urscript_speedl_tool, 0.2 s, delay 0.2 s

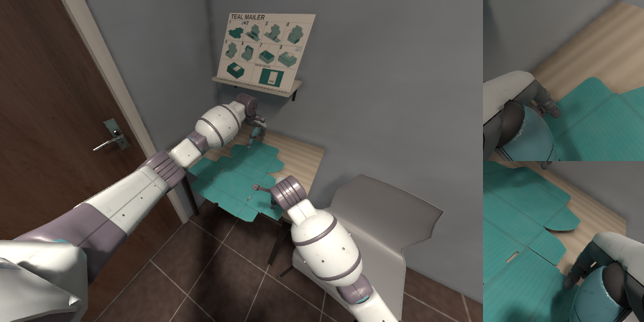R 153 621 405, -7 100 3, 42 0 91, 34, tips 21 20 153, 21 95 154, 9 54 93. L 80 549 725, -13 98 -15, -62 -20 -76, 68, tips 21 2 153, 21 -118 155, 8 -55 93. Base. Head 18 44. Camera 1423, 0 69 72, 100 0 0

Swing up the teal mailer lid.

speedl(in_tool([0.000, 0.000, 0.000, 0.00, 0.00, 0.00]), a=5) # right
rq_move(168) # right
set_thumb([0.000, 0.000, 0.000]) # right
set_index([0.000, 0.000, 0.000]) # right
set_middle([0.000, 0.000, 0.000]) # right
speedl(in_tool([0.020, -0.118, -0.026, 0.15, 0.09, -0.23]), a=5) # left
rq_move(110) # left
set_thumb([0.000, 0.000, 0.000]) # left
set_index([0.000, 0.000, 0.000]) # left
set_middle([0.000, 0.000, 0.000]) # left
set_base([0.000, 0.000, 0.00])
set_head([0.00, 0.00])
